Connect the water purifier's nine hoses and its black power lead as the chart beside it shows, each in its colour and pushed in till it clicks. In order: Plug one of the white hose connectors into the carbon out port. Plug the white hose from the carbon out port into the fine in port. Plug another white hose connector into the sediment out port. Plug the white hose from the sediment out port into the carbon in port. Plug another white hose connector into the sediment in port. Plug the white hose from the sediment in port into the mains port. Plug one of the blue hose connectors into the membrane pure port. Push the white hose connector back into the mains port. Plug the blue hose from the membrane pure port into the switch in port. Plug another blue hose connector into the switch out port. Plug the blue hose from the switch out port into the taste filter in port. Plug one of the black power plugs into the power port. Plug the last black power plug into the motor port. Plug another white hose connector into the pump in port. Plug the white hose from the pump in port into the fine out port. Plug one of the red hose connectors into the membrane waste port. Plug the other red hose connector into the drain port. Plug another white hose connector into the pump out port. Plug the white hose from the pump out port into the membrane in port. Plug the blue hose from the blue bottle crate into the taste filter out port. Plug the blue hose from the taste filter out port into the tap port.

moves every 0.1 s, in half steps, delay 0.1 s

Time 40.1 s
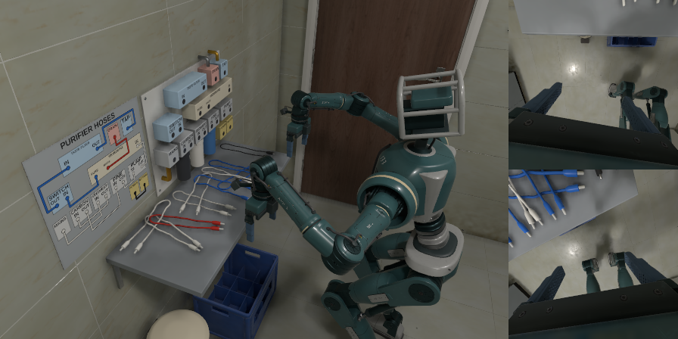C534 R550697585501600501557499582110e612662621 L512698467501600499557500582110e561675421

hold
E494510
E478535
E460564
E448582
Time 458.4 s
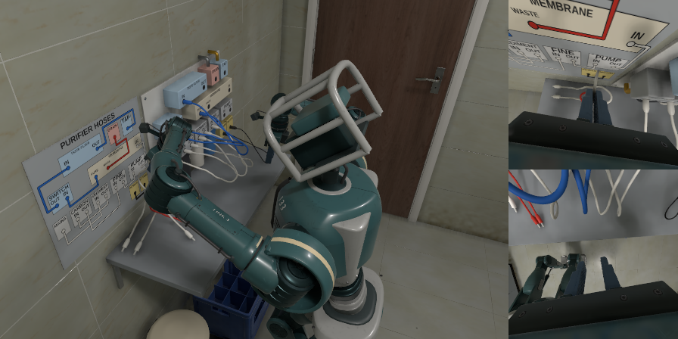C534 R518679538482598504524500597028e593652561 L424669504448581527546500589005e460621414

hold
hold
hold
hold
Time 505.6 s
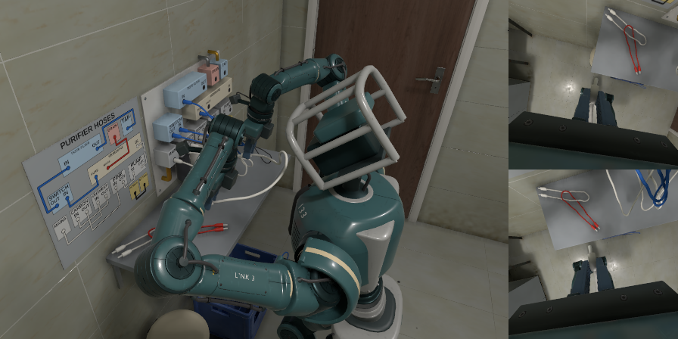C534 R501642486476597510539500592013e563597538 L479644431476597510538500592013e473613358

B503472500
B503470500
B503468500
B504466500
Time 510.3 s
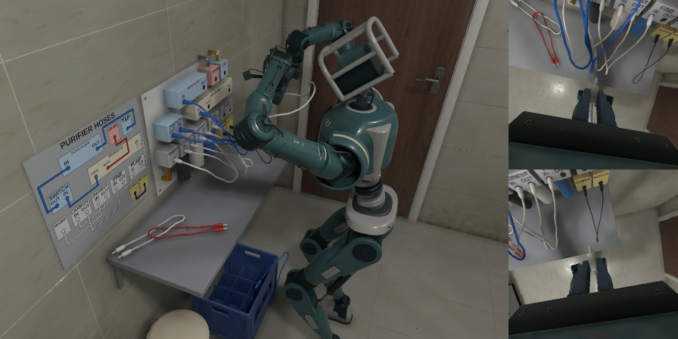C534 R530643598475596510537500593013e593597648 L510645543473596511538500592013e505613467

R456544529504496511500 L499532513512508523500
R447552534506494515500 L511538511514510529500
R438558538507494517500e485524517 L526540505515510531500
R437564541505494517500e483526518 L540538499514510529500
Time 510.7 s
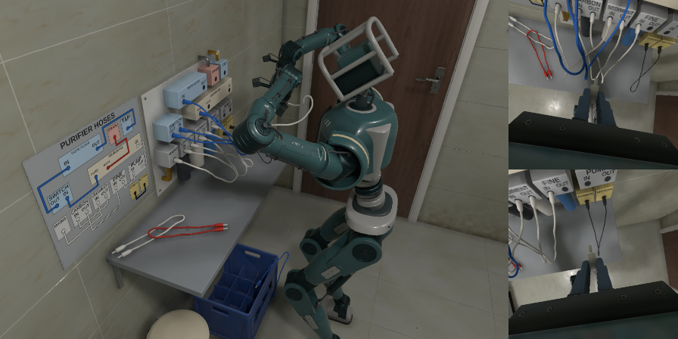C534 R519654605466593513534500594013e590602652 L511653545456587521544500590013e504615466

R435564543505494517500e481528518 L545530495514508524500
R436562543505494517500 L531518496508506514500
R440558539507494517500
R462538524504496511500 L501500502
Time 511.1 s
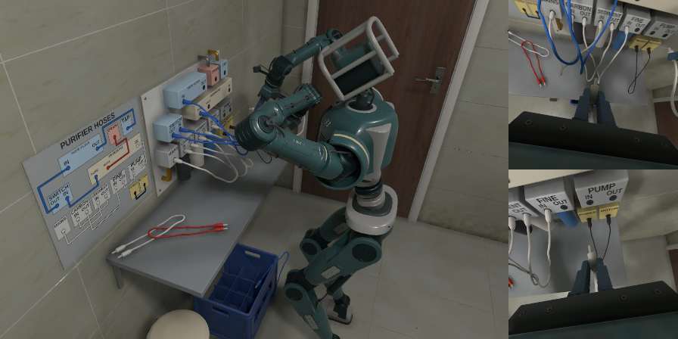C534 R504668615453587515530500595013e584610657 L518658544445578530549500587013e506613466

R486514508
hold
hold
hold
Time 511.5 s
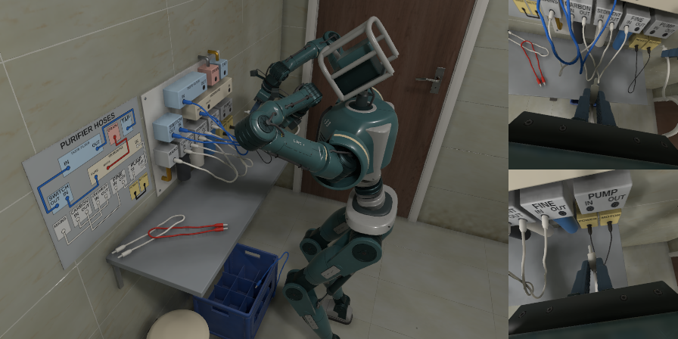C534 R502670616451586515529500596013e584611657 L518658544446578530549500587013e506613466

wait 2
R498500501 L498500501
R488510507501498504500 L490500513499498498500
R477520513503498507500 L482500525499494498500
R466530522502496510500 L473500539499492496500
R457534526502496510500 L466500548499492496500
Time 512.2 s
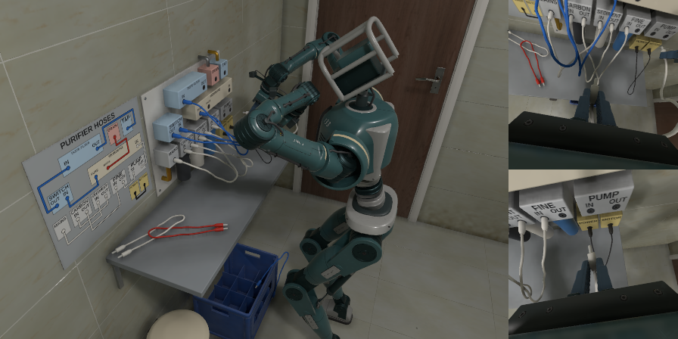C534 R499673617448584515528500596013e582613658 L516658548446579528546500589013e504613471

R448534527502496510500e478518500 L463500552499492496500
R448528525 L464500549499492496500
R458518519501498504500 L469500541499492496500
R468510513 L476500531499494498500
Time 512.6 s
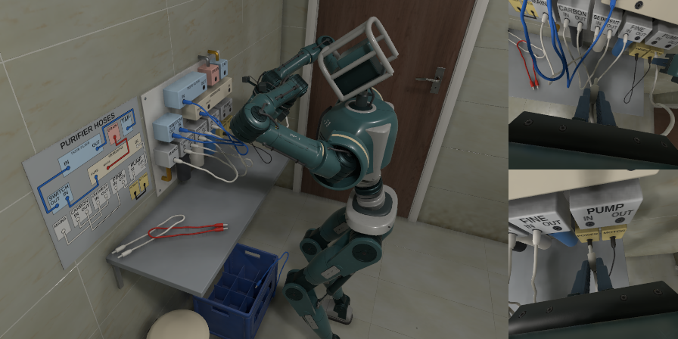C534 R488680623444581515526500597013e577617658 L508658559447582523540500592013e502613480

R481506507 L488500518
R491502504
hold
hold
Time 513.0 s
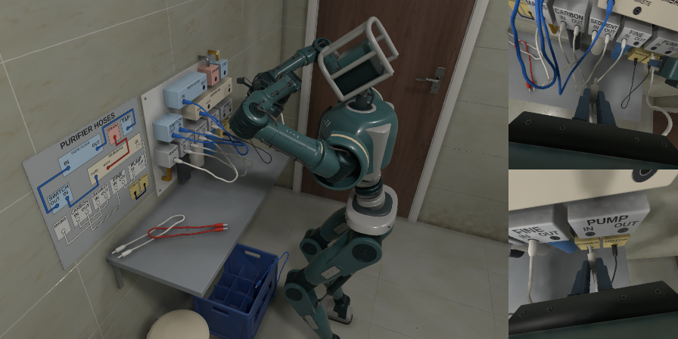C534 R485681624443581515526500597013e575618658 L505658562447582522539500592013e501613482

R500500500
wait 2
R496500501500504500500
R493500503499508498500
R491498504499510496500
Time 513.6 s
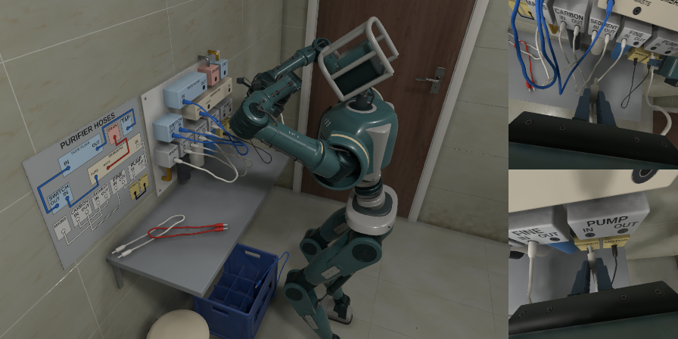C534 R484681625443581516527500596013e575618657 L506658562447582522539500592013e501613482

R490498502499510496500
R490498502499510498500
R491498504499510498500
R489498504499510498500
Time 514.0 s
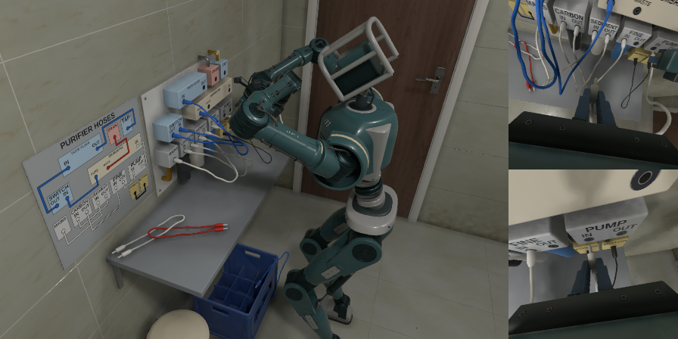C534 R482680625447582519535500594013e572617655 L505658562447582522539500592013e501613482

R487500505499508498500
R485500506
R485500506
R487500505
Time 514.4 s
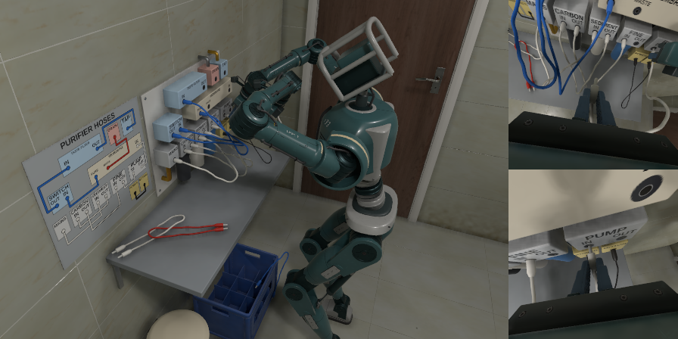C534 R479680626449583521539500592013e569617653 L506658562447582522539500592013e501613482

R488502507
R491502506
hold
hold
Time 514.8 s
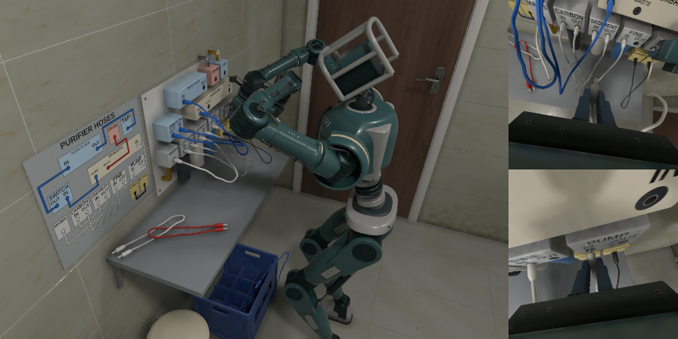C534 R478680627449583521539501592013e568618653 L506658562447582522539500592013e501613482

R491502506
R484502509e491498493
R480502510500500500500
R477502512
R475502512
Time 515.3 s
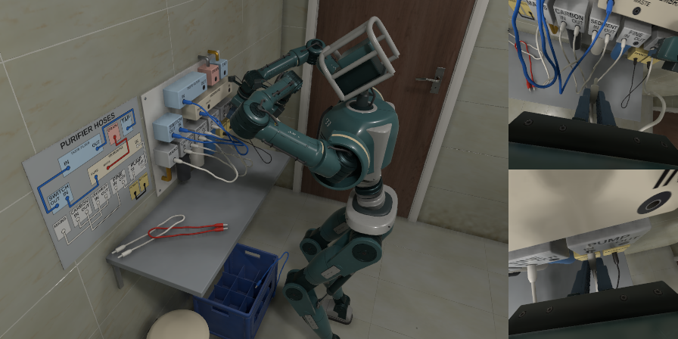C534 R476680627450584521539500592013e567618652 L506658562447582522539500592013e501613482

R475502512
R473502513
L494502502
hold
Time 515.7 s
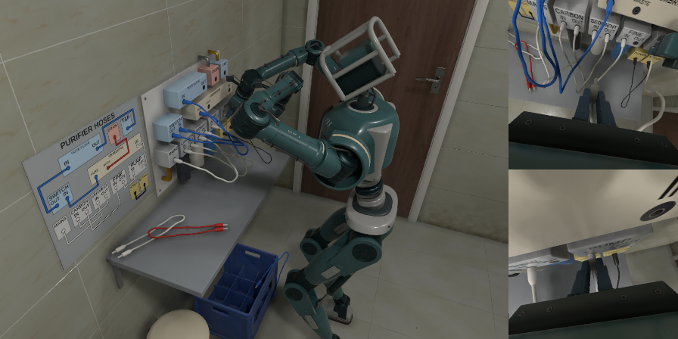C534 R476680628451585520539500592013e566618652 L506658562447582522539500592013e501613482

hold
R480502510
R486502508
R491502506502500506500
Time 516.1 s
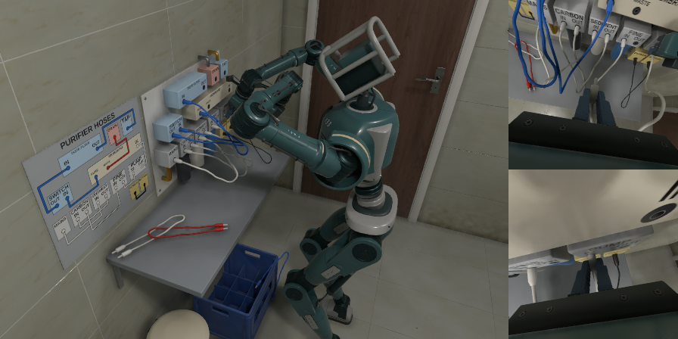C534 R476680628450584521539500592013e566618652 L506658562447582522539500592013e501613482

R495502504
R500502500
R504502499
hold
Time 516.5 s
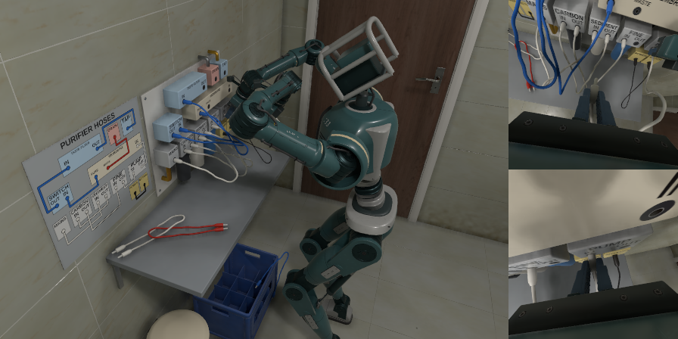C534 R476680628449583521539500592013e567618652 L505658562447582522538500592013e501613482

hold
R502500499500500500515
R500500500
R498500501
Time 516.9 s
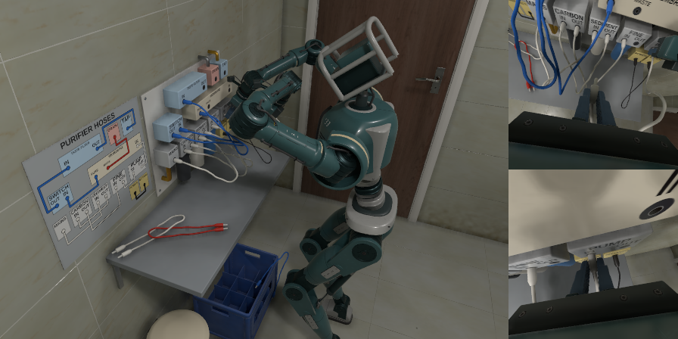C534 R476680628448583521539500592024e567618652 L506658562447582522539500592013e501613482

R500498500
R510486494
R524470490499500498500 L499502503
R537456485499500496500e529474501 L495508515
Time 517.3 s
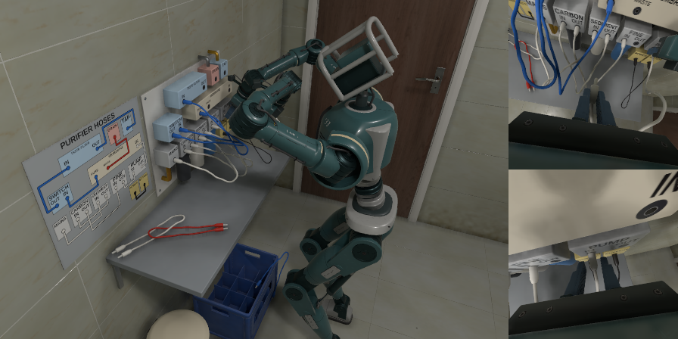C534 R477678627449583521539500592028e568617652 L505658562447582522539500592013e501613482

R544452486499498496500e536472503 L487516533501502502500e497502525
R557454492498496494500e548478513 L481526549501504504500e494506539
R574458502496496491500e559486524 L473532562502506506500e492512549
R588468516495496487500e572496534 L471540577502508506500
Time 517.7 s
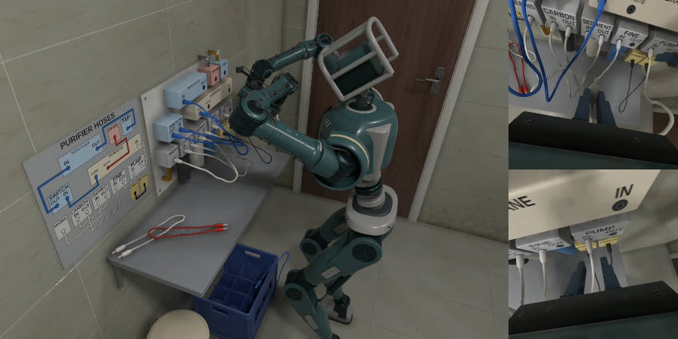C534 R490667625452586519537500593028e579612656 L501663572446581524541500591013e500615490

R599478527494494485500e583508540 L467544584502508506500
R606486533494494485500e589520539 L466548587505508507500
R606492533494494485500e588530538 L466548587505508507500
R606502533493494483500e585538535 L463546586505508507500
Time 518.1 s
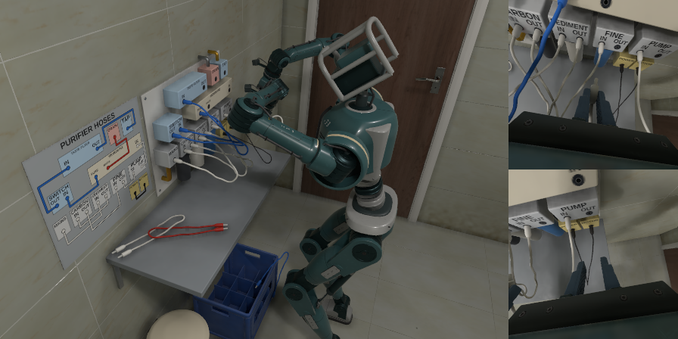C534 R512664631460590513532500595028e598616664 L494673590444578529546500589013e498621505

R606512533495494483500e584546531 L460544583503506507500
R606524533496494484500e582558527 L455540570502506506500
R603530532496494484500e583566523 L451532554503506503500
R601536531496494484500e577580519 L453520534
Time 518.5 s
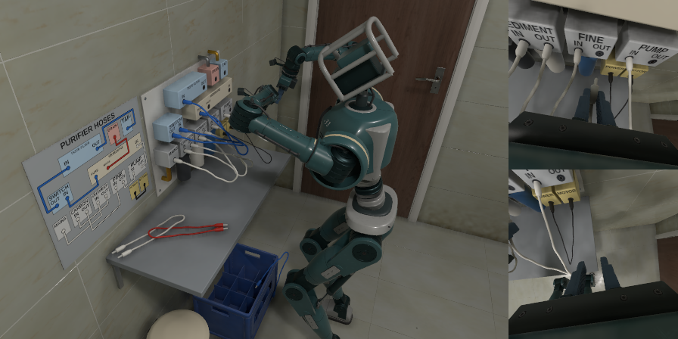C534 R534668639469595509528500596028e616627670 L485682605443575533549500587013e498628515

R598540529496494484500e568594514 L464514519501502502500
R591542528496494484500 L478506509
R581540525497496486500 L489502504
R566532519498496490500 L494500500
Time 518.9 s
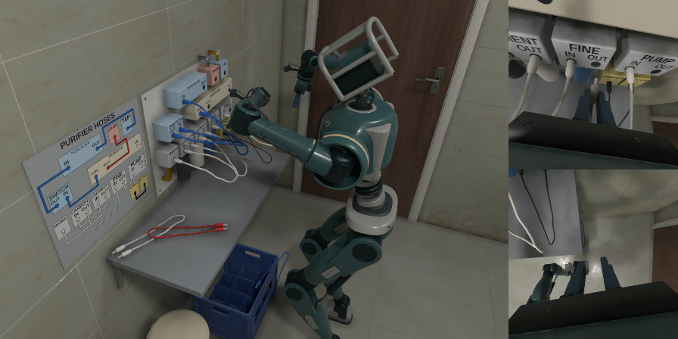C534 R554676645478597505524500597028e630647672 L479684608442575533550500587013e498630517

R547522515499498492500
R525512509
R510506503
hold
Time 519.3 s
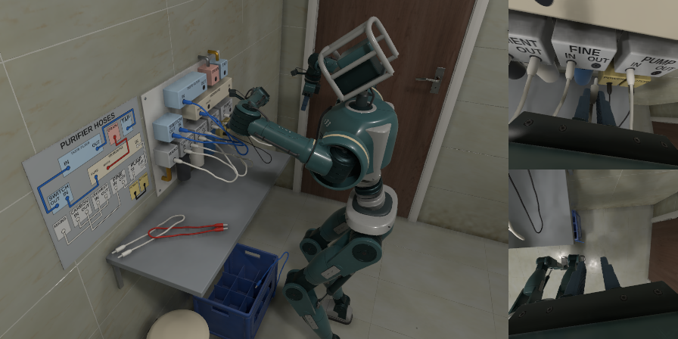C534 R560679647481598505523500597028e635653670 L479684608442575533550500587013e498630517

hold
L497500503500496500500
L493500505499492498500
L491500506499490498500
L491498506499490498500
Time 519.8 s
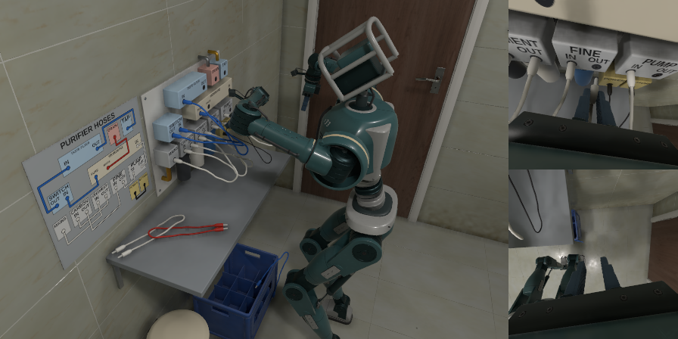C534 R560679647481598505523500597028e635653671 L478684608442575531547500588013e498630518

L491498506499490498500
L491498504499490496500
L490500506499492498500
L485500506500494500500
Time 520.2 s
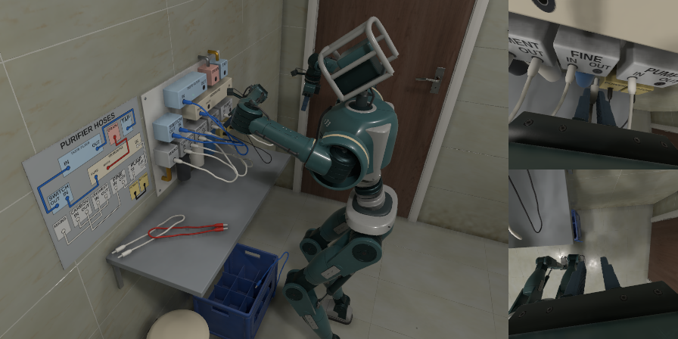C534 R560679647481598505523500597028e635653671 L476683610441576526540500592013e499631522

L485500506
L487498505
L489498504
L491500504
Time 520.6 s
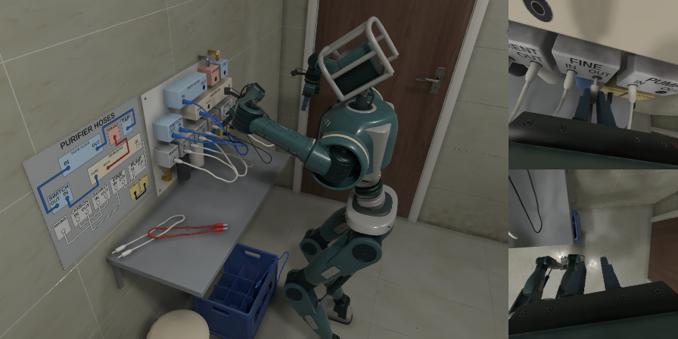C534 R560679647481598505523500597028e635653671 L473683611440576525538500592013e500632523

L493502503
R498500501
hold
hold
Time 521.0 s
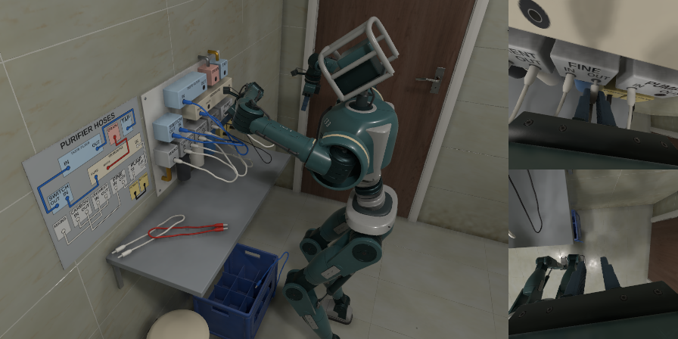C534 R560679647481598505523500597028e635653671 L472683611440576525538500592013e500632523

L490502502
L484502504
L481502507
L480502508
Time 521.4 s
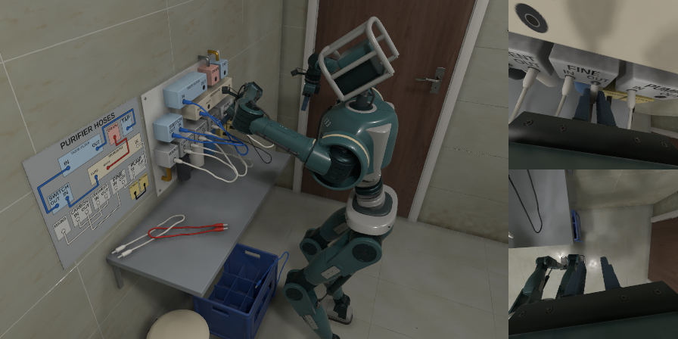C534 R560679647481598505523500597028e635653671 L471683612441576525539500592013e500633524

L475502508
L475502508
hold
hold
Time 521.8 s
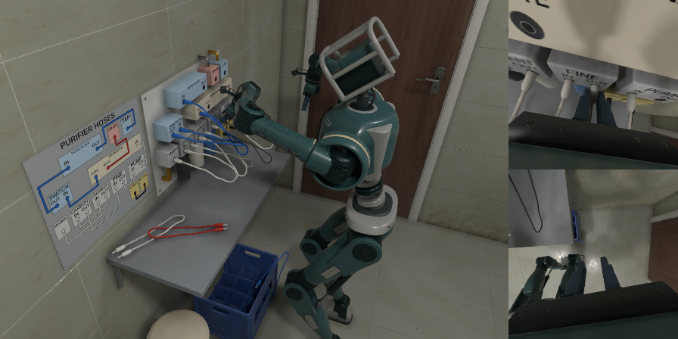C534 R561679646481598505523500597028e635653670 L470683612441577524538500592013e500633524

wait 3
L483504505
L486504503
L492504501
L496502500
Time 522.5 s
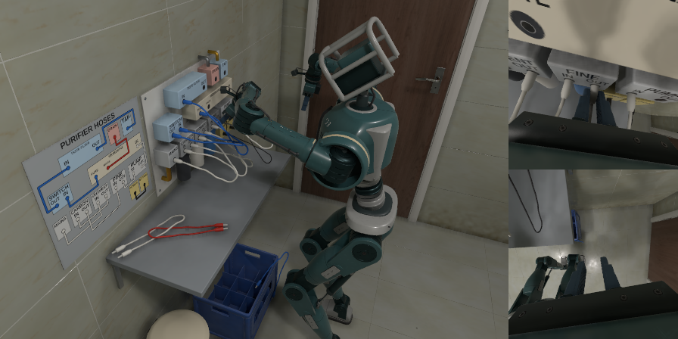C534 R560679647481598505523500597028e635653671 L470683612441576525538500592013e500633524

L499502498e502492499
L503502497
L505502496
hold
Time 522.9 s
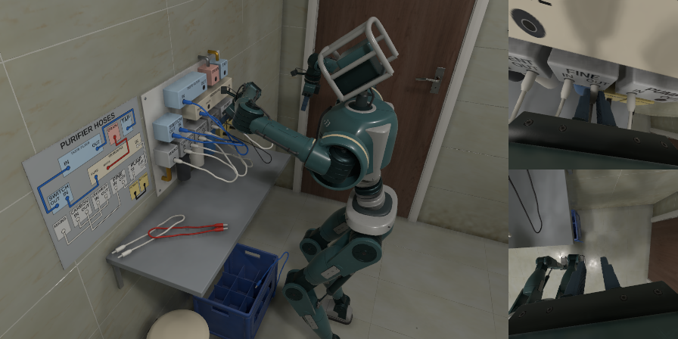C534 R560679647481598505523500597028e635653671 L470683612440576526539500592013e500632524

hold
L502502499499498498515
L500500500500500500500
hold
L502498499
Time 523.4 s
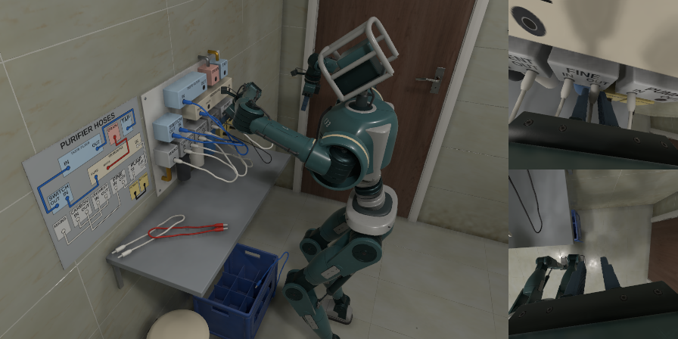C534 R560679647481598505523500597028e635653671 L470683612440576526539500592027e500632523

L511486496
L522472491499500498500
L533458487499500496500
L540452482499500496500
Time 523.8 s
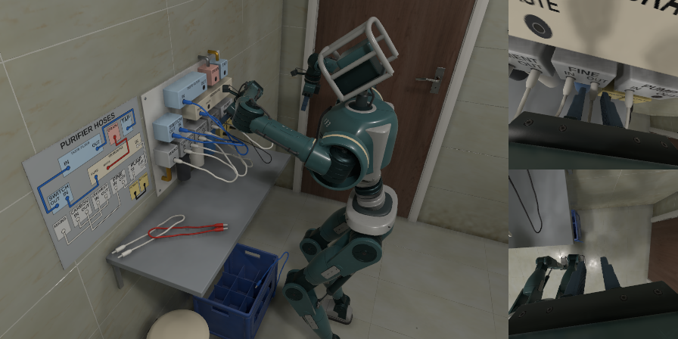C534 R560679647481598505523500597028e635653671 L472680611440576526539500592028e500630523

L541448468498502494500
L538446455498502494500e499460460
L530444436497502493500
L526446420496502491500
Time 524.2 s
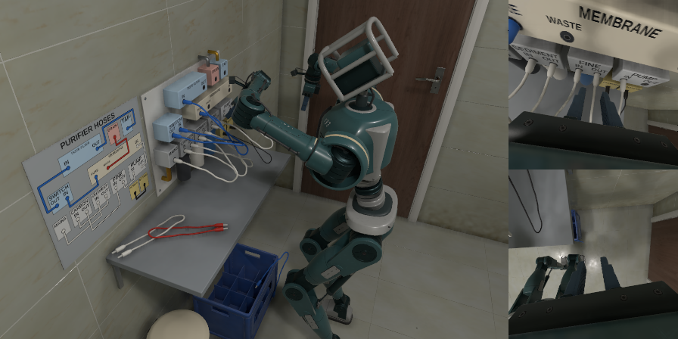C534 R560679647481598505523500597028e635653671 L482668603443579525540499592028e500621513

L523448413494502491500
L522448411494502491500
L523448413496502491500e503476421
L522450411496502491500e507478422
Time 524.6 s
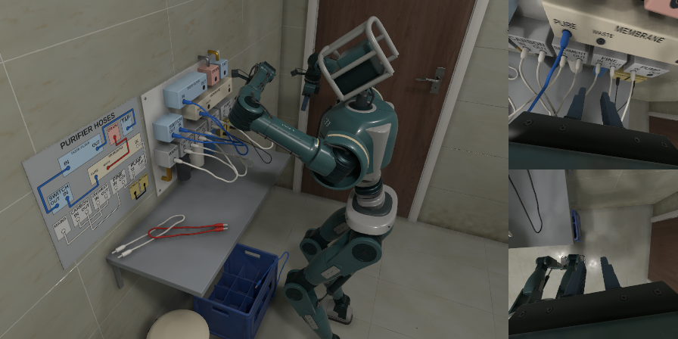C534 R560679647481598504523500597028e635653671 L487656585449583524541499591028e499616496

L523452409494502490500e507484422
L523456407494502490500e509490421
L521464403494502490500
L520474399494502490500
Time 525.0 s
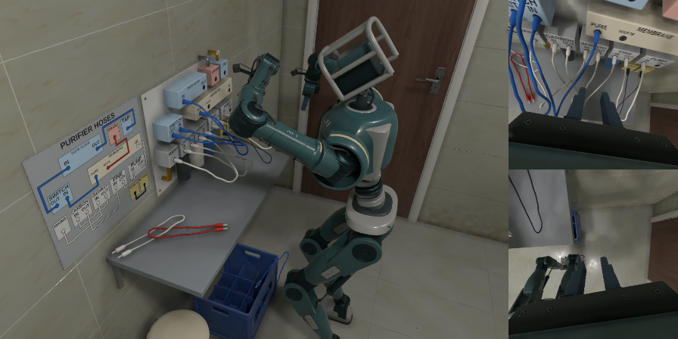C534 R560679647481598505523500597028e635653671 L492646565455586522543500590028e501614479

L516488396494502490500
L514502395493502488500
L511514394493504488500
L509524395493504488500e525540406
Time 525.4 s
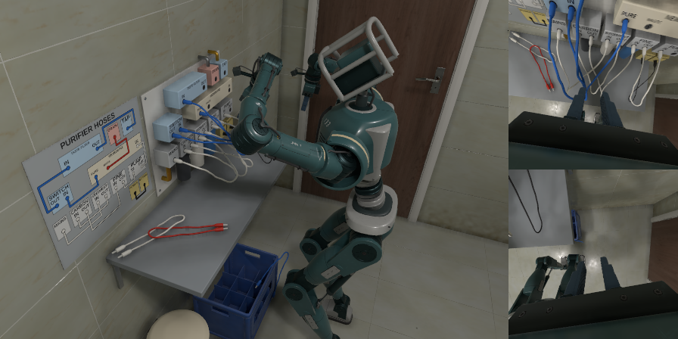C534 R560679647481598505523500597028e635653671 L496644543462591519545500589028e504619460

L506536398494502490500e531544410
L506544403494502490500e534552413
L503552406494502490500
L502556409494502490500
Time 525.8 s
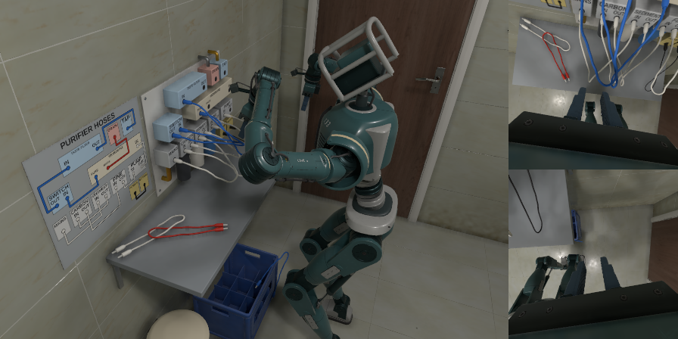C534 R560679647481598504523500597028e635653671 L498652522469594516547500588028e512631441

L502562413494502490500
L499566416494502490500
L497568417494502491500
L498568419494502491500
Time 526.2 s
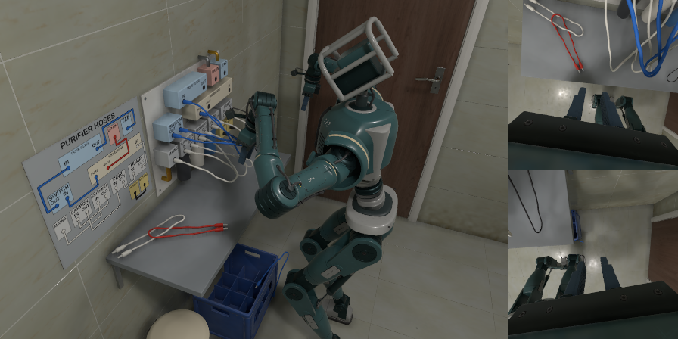C534 R560679647481598504523500597028e635653671 L498666503477596513549500587028e524644426

L499564427494502491500
L501556437495502493500
L499544449496500495500
L500532461497500497500
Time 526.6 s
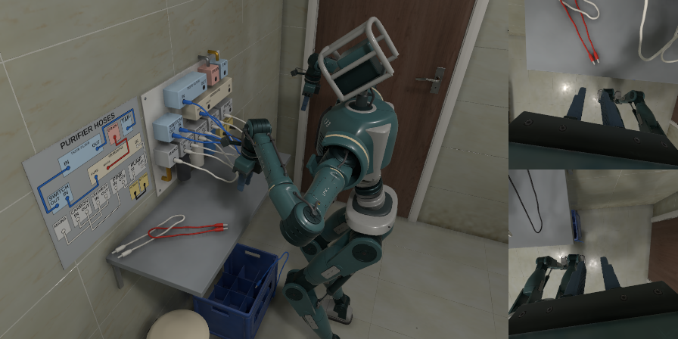C534 R560679647481598505523500597028e635653671 L498679489482598511550499587028e538653419

L498516479
L500504494
hold
hold
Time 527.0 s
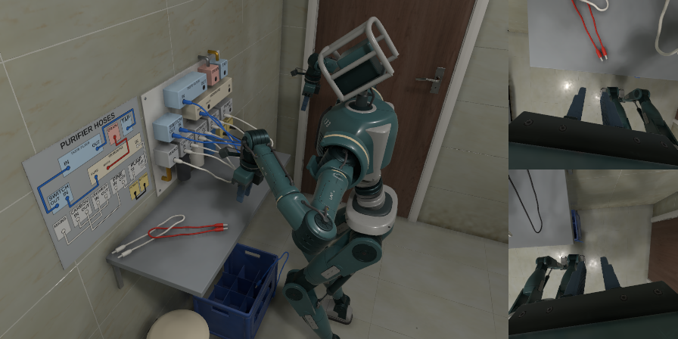C534 R560679647481598505523500597028e635653671 L498682485483598510550500587028e541654418

hold
B500502500
B500505500
B500508500
B500511500
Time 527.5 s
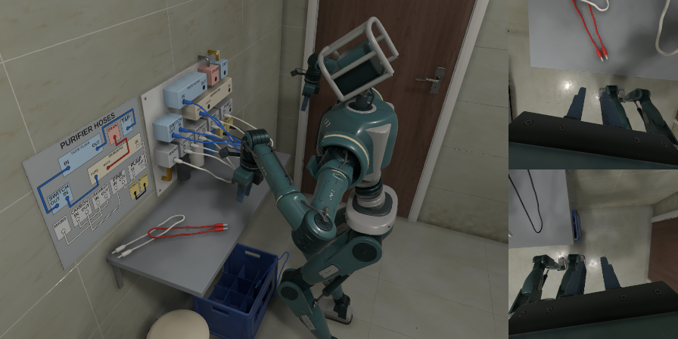C534 R559679646481598505523500597028e634653669 L497682484483598510550500587028e540654416

B500514499
B500517499
B500521499
B500524499
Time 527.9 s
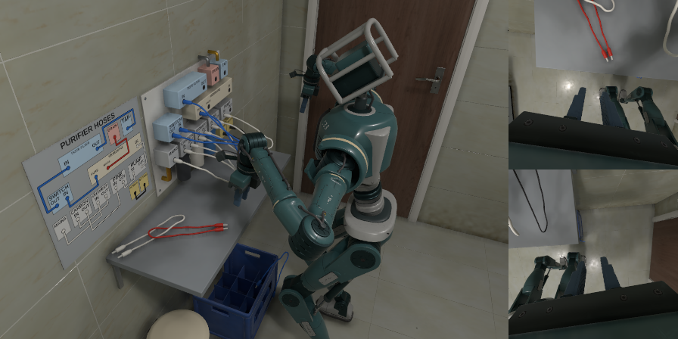C534 R558679641481598505523500597028e633653664 L495682479483598510550500587028e538654412

B501526499
B501528499
B500530499
B500532499
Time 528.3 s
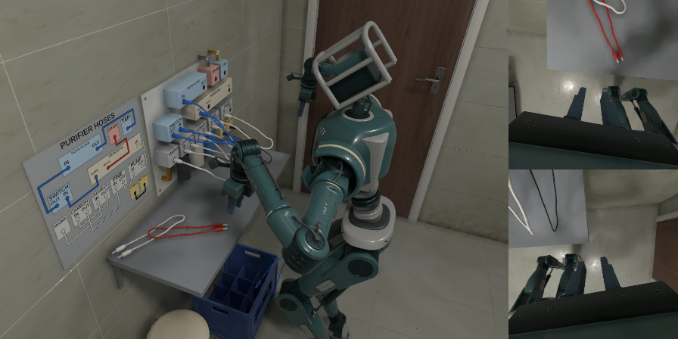C534 R553679629481598505524500597028e628653651 L490682468483598510550500586028e532654399

B500534499
B500536499
R500500500 B500537499
B501538499
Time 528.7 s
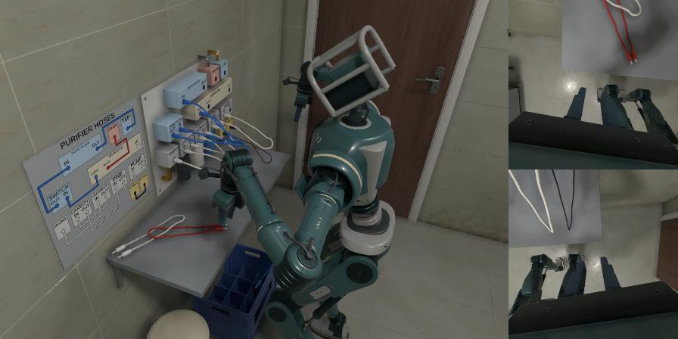C534 R548679615481598505524500597028e622653637 L484682454483598510551500586028e526654385

B501539499
B501540499
B500540498
B500540498
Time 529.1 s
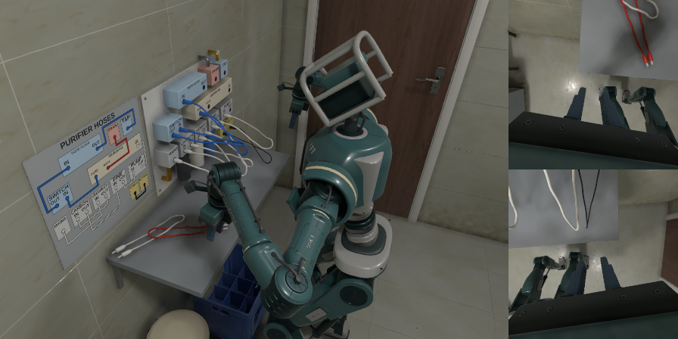C534 R542679600481598505524500597028e616653621 L478682439483598510551500586028e519654369

B500539499
B501539499
B501538499
B500537499
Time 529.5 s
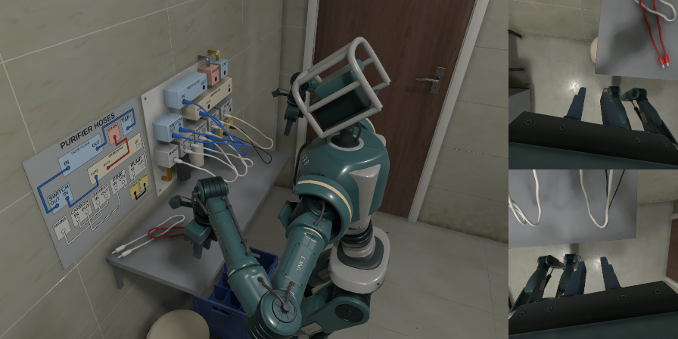C534 R536679584481598505525500597028e610653605 L471682424483598510551500586028e512654354

B500535499
B500534498
B500532499
B500530499
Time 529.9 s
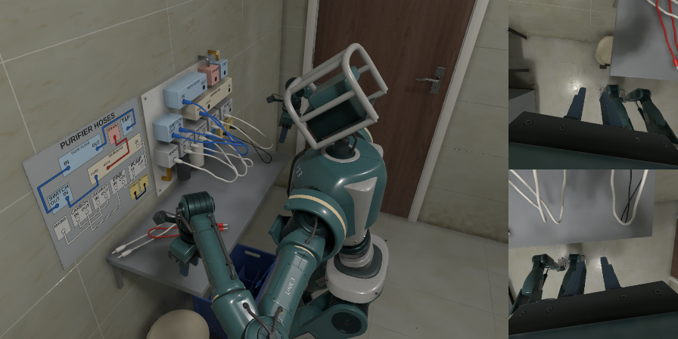C534 R530679571481598505525500597028e605653591 L465682410483598510552500586028e506654340

B501527499
B501525499
B500522499
B500520499
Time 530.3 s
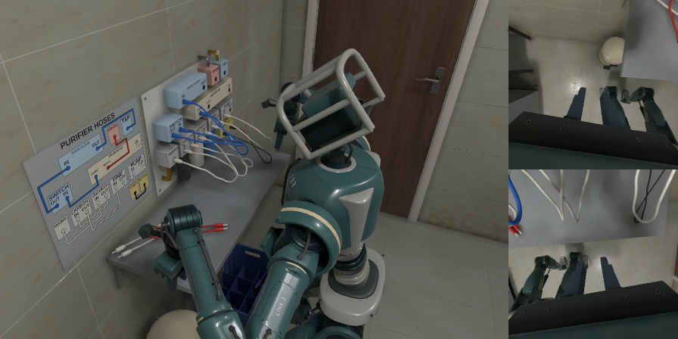C534 R526679561481598505525500597028e602653584 L460682401483598510552500585028e502654333

B500517500
B500514500
B500510500
B500507499
